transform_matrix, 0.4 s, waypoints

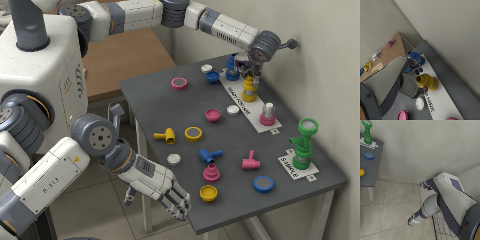R 400 -330 319, 0 0 -100, 100 0 0, 96, tips 15 -12 123, 21 106 124, 4 106 125, -13 107 122, -28 104 102. L 577 435 90, 0 1 -100, 45 -89 0, 44, tips 15 -17 124, 24 -77 125, 7 -76 125, -10 -40 66, -22 -39 59. Base. Camera 561 -1046 1186, -11 74 -66, 99 14 -1
right matrix: 0.000 1.000 0.000 0.400 1.000 0.000 0.000 -0.330 0.000 0.000 -1.000 0.319; gripper: 0.096; thumb: 0.015 -0.012 0.123; index: 0.021 0.106 0.124; middle: 0.004 0.106 0.125; ring: -0.013 0.107 0.122; little: -0.028 0.104 0.102
left matrix: 0.891 0.455 0.003 0.577 0.455 -0.890 0.006 0.435 0.005 -0.004 -1.000 0.090; gripper: 0.044; thumb: 0.015 -0.017 0.124; index: 0.024 -0.077 0.125; middle: 0.007 -0.076 0.125; ring: -0.010 -0.040 0.066; little: -0.022 -0.039 0.059
base: 0.000 0.000 0.000

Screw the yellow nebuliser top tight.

left matrix: 0.892 0.453 0.002 0.577 0.453 -0.892 0.006 0.435 0.005 -0.004 -1.000 0.087; gripper: 0.029; thumb: 0.015 -0.025 0.124; index: 0.024 -0.069 0.126; middle: 0.007 -0.067 0.125; little: -0.021 -0.039 0.059
